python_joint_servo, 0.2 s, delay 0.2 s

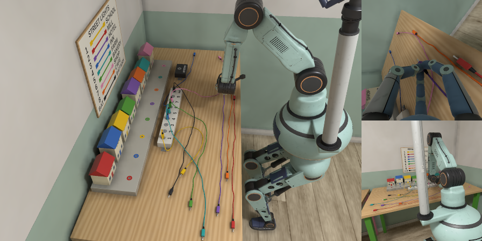R joints 2 31 136 -91 54 -2, 292 -219 821, 1 -82 -58, 0 58 -82, 2, tips 0 -4 143, 10 3 146, -12 3 146. Torso joints 211. Base. Camera 329 1078 1790, 11 -71 -69, -99 -13 -2
arm.servo_j([0.042, 0.546, 2.381, -1.595, 0.947, -0.038])
arm.gripper.move(0.002)
arm.move_thumb(0.000, -0.004, 0.143)
arm.move_index(0.010, 0.003, 0.146)
arm.move_middle(-0.012, 0.003, 0.146)
torso.move(0.211)
base.move(0.000, 0.000, 0.000)

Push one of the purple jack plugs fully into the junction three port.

arm.servo_j([0.025, 0.523, 2.377, -1.560, 0.941, -0.068])
arm.gripper.move(0.000)
arm.move_thumb(0.000, 0.004, 0.138)
arm.move_index(-0.009, -0.005, 0.134)
arm.move_middle(0.007, -0.004, 0.134)
